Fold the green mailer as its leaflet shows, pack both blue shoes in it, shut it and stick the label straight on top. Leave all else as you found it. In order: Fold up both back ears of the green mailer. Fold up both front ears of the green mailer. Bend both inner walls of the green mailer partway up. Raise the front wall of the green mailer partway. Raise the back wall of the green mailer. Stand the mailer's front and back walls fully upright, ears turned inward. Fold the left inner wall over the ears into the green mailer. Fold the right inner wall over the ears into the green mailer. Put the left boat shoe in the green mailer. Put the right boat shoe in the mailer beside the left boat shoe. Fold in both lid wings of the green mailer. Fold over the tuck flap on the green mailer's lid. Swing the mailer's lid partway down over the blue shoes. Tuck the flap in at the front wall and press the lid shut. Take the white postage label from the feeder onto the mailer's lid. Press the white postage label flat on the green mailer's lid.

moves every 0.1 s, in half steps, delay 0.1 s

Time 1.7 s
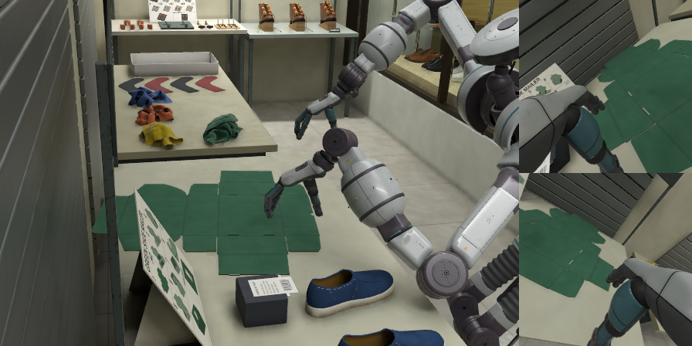C522 R562693817500600500400500501119t521486652i530630654m506630655e672571856 L531702666501600500600499499119t521513652i530370654m506370654e623715601

hold
R500494500e505504507 L500494500
R500482500e515512520 L500482500e501490510
R500466500500500502500e520512529 L500464500500500502500e502480514
R500454502e522504529 L500452502e502466516
R500442500e522494527 L500442500e500456514
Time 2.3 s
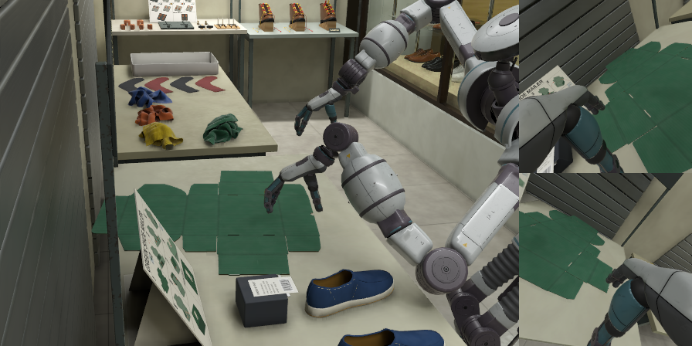C522 R562688817499600500400499501119t521486652i530630654m506630655e675573860 L531696666500600500600500499119t521513652i530370654m506370654e623713603

R500440500e521488523 L498440500e500452514
R500444498e516484518 L498444500e502452512
R500452500500500502500e510480514 L500450500500500502500e507452507
R498454500e509478511 L500452500e509452505
R500454500e507476509 L500454500e509452505
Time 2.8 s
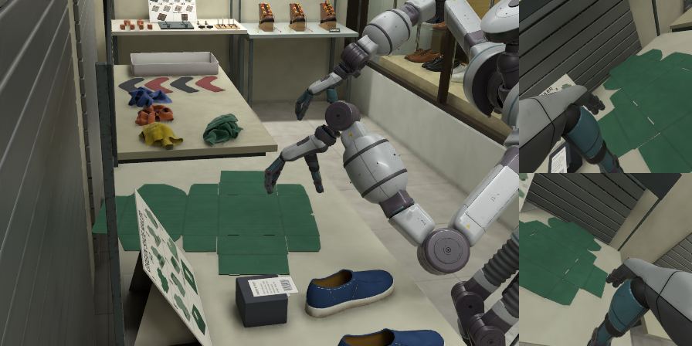C522 R561673817498600500400498501119t521486652i530630654m506630655e680569865 L531682666499600500600501499119t521513652i530370654m506370654e623700606

R500456500e507474509 L500456500e511452508
R500458500e505470507 L500458500e513452508
R500458500e503468505 L500458500e515450508
R502460500e504466503 L502460500e517450508
R502462500e502464500 L502462500e519452509
